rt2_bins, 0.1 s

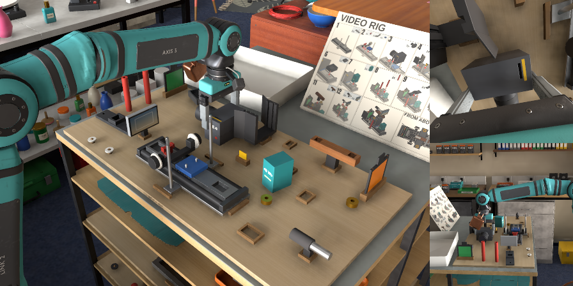R 738 -177 62, 0 0 -100, -95 30 0, 100. Base. Camera -151 -637 665, 73 39 -57, 47 -88 -1

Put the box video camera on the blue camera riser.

0 128 128 140 128 128 128 47 128 128 128
